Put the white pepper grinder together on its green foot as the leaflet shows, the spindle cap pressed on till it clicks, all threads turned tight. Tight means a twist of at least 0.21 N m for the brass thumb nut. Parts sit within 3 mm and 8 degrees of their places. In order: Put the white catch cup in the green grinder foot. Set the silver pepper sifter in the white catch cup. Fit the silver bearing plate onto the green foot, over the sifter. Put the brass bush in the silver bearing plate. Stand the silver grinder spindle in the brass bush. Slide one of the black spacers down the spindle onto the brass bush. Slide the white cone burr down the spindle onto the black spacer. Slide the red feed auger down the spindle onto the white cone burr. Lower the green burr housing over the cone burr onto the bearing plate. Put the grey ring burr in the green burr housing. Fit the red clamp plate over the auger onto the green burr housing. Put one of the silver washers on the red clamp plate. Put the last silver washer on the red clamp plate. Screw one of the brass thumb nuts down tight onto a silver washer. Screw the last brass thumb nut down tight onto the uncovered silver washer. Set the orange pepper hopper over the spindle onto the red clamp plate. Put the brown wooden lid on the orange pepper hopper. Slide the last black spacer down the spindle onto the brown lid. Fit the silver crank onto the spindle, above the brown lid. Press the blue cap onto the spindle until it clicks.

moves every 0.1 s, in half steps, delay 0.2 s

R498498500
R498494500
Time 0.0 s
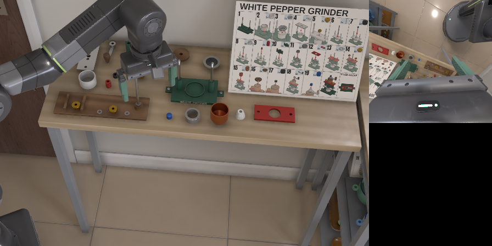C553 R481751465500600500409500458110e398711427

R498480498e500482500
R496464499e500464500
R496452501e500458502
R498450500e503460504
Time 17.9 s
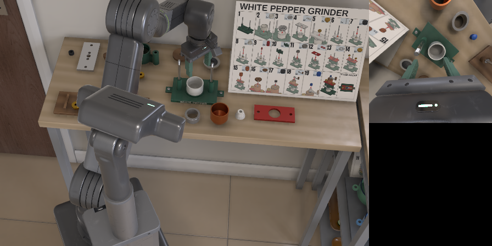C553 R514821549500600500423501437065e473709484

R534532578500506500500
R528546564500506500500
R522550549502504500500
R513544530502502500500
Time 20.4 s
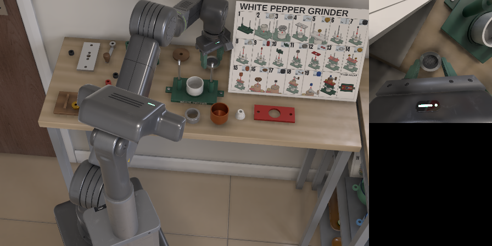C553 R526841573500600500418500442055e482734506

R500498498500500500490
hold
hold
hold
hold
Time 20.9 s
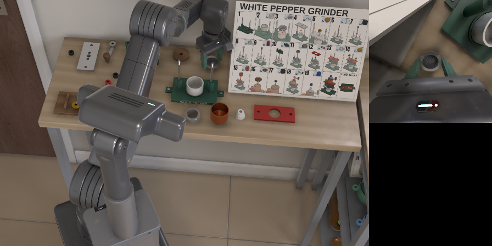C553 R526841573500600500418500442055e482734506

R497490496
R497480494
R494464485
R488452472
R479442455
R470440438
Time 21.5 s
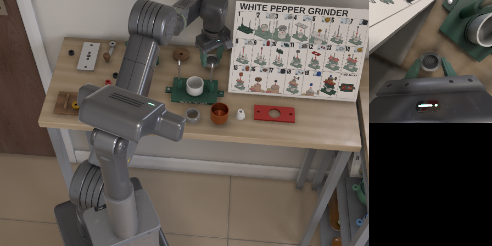C553 R525837572500600500418500442055e481731504

R464452425498500500500
R463470419
R464490423
R467504430
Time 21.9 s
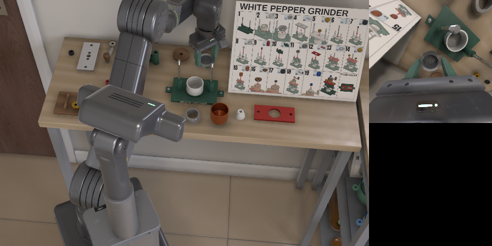C553 R519826559500600501418500442055e476717493

R476512447
R485512466
R493506483
R497500492
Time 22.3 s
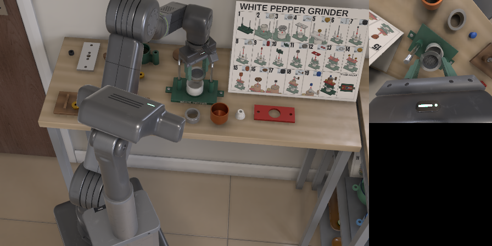C553 R512826546500600500418500442055e472709484

hold
hold
R500504500
R500510500
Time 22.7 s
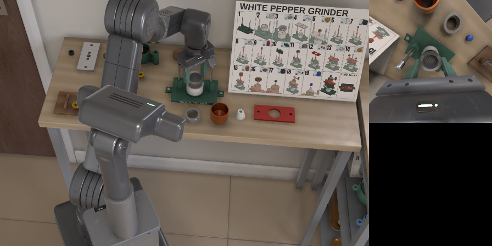C553 R511827543500600500418500442055e472708483

R500516498500500498500
R500518498
R500516498
R500512498
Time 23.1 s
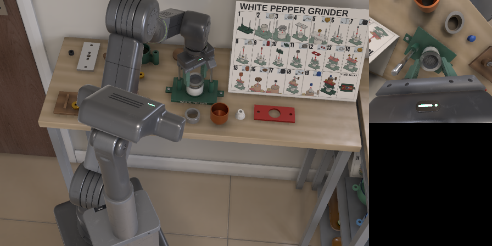C553 R511829543500600500418500442055e472709485

hold
R498500498
hold
hold
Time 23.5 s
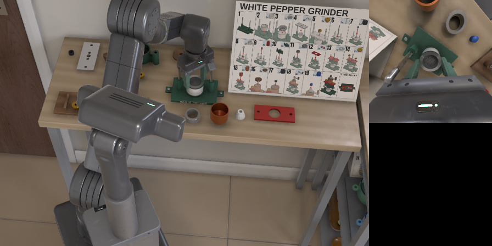C553 R511832543501600499418500442055e473711486

R500500498500500500512
hold
hold
hold
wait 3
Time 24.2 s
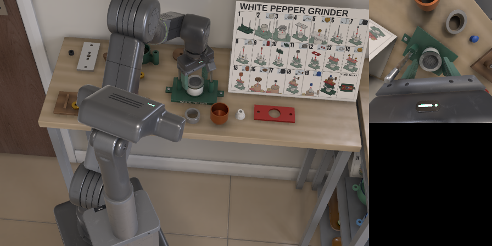C553 R511833543500600499418500442067e473711486

hold
R500490498
R500478498
R500460498500502500500
R498440498500506500500
R497420496500510500500
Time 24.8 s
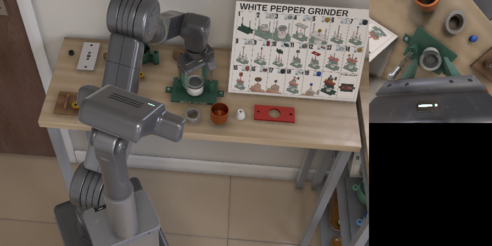C553 R511830543501600499418500442067e473710485

R497406496500512500500
R498404498500512500500
R494410501500512500500
R479428507500514500500
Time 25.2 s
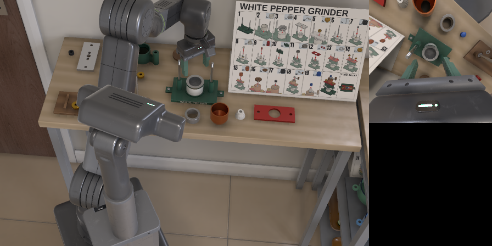C553 R511814543501600499415500448067e470704477

R460452514500514500505
R439482524500512500500
R426506530500512500500
R416520533500514500500
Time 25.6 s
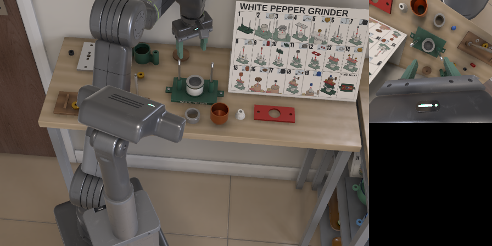C553 R506798545501600500410500457067e465700471

R410524534500514502500
R408526534500514502500
R410526536502512500500
R410526536502512500500
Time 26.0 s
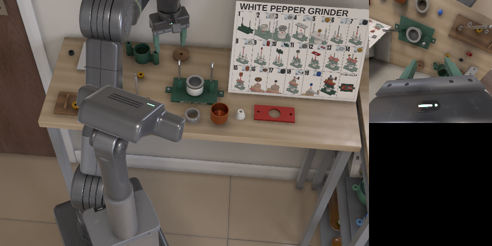C553 R488802553500600499406500466072e459701476

R408526534500514502500
R408526534500514502500
R410526534502512500500
R410526534502512500500
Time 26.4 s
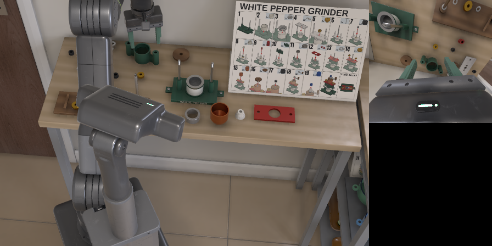C553 R471807560501600499403501475072e451705482

R410524534500514502500
R410526534500514502500
R410526536502512502500
R410526536502512500500
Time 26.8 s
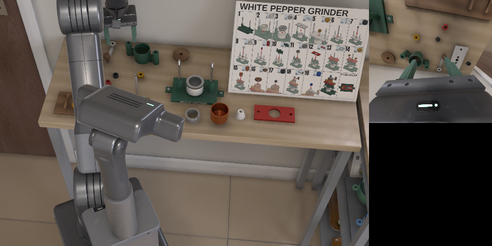C553 R451813569501600500401501485072e442710489

R414528533500514500500
R425538528500514502500
R439546522502512502500
R460554514502510502500
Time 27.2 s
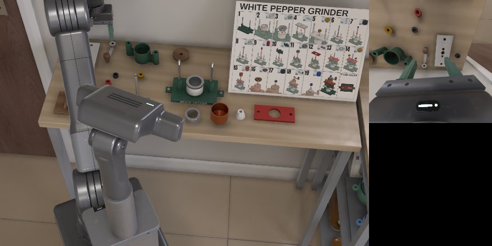C553 R429820579501600499400501497072e432719497

R477558508500510500500
R492550503500508500500
R498536500
R502518498502502502500
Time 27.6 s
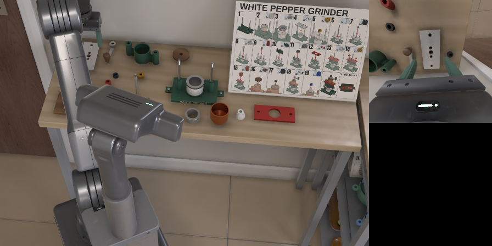C553 R419832583500600499400500506072e426727503

hold
R499498496500500500500
hold
R500500498
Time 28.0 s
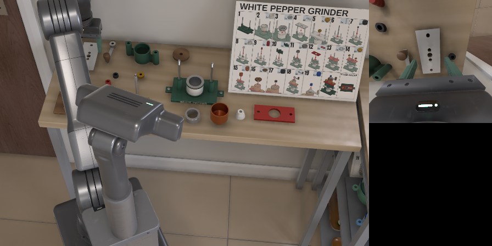C553 R419838583500600500400500508072e425729505

R502504498
R502510498
R502518498
R502526498
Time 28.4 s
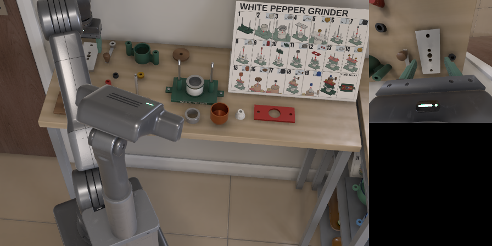C553 R419838583500600500400500508072e425729505

R500524498
R500516498
hold
hold
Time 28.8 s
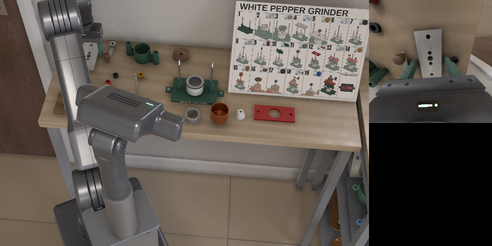C553 R419843583500600500400500508072e425732507

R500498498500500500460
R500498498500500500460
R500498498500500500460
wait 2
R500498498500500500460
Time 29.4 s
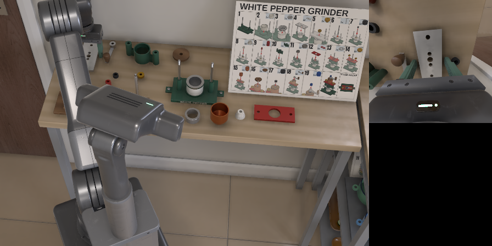C553 R419844583500600500400500508066e425732507

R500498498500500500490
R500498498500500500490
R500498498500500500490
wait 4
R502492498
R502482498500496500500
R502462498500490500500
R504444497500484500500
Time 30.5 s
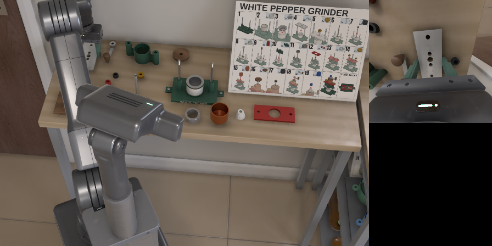C553 R419844583500600500400500508058e425732507

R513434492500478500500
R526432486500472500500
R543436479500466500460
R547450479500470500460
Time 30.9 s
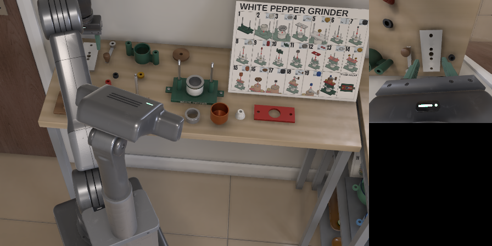C553 R420835583500600500400500498058e427727503

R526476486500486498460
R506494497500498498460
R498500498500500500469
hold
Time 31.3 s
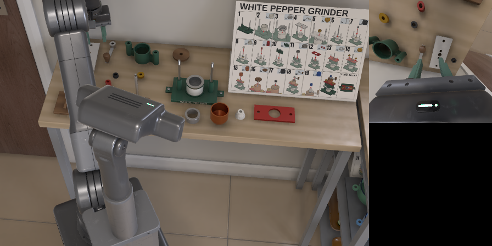C553 R429823579500600500403500477031e431719497

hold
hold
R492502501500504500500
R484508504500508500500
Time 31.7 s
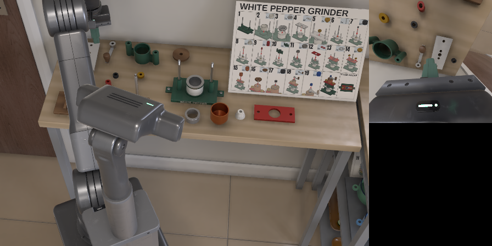C553 R428823579500600500403500477000e431719497

R473520510500516500500
R466530513500524500540
R466542513500528500540
R473548510502526500540
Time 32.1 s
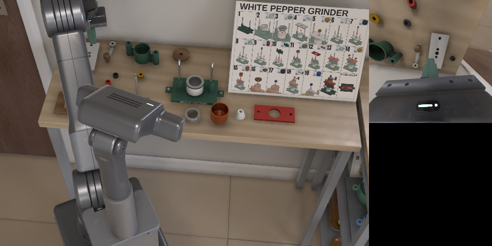C553 R425825580500600500401500483000e430722499

R486542504502520500540
R496532499500514500540
R500518498500506502540
R500504498500502502540
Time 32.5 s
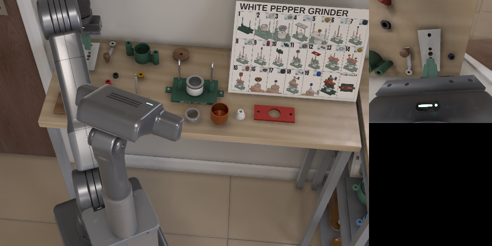C553 R419836583501600500400501503000e426728504

R502496498500500500540
hold
hold
hold
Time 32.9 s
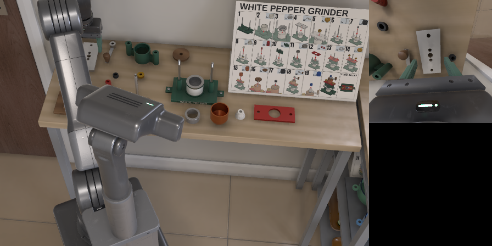C553 R419838583500600500400500505072e426729505

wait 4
R500504498
R500512498
R500520498502502500500
R500526498
R500522498
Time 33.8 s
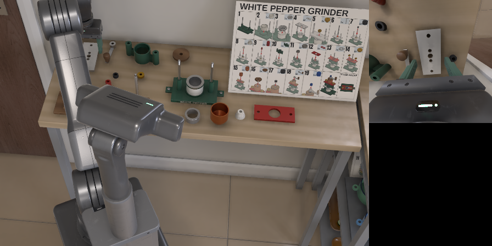C553 R419840583500600500400500505072e425730505

R500516498
hold
hold
hold
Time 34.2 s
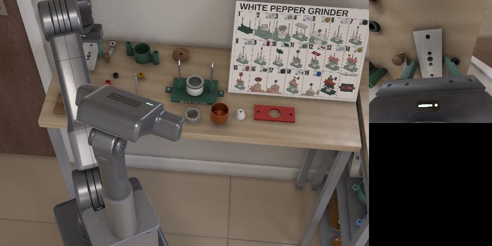C553 R419844583500600500400500506072e425732507

R500498500500500500460
R500498500500500500460
R500498498500500500460
R502498498500500500460
R502498498500500500490
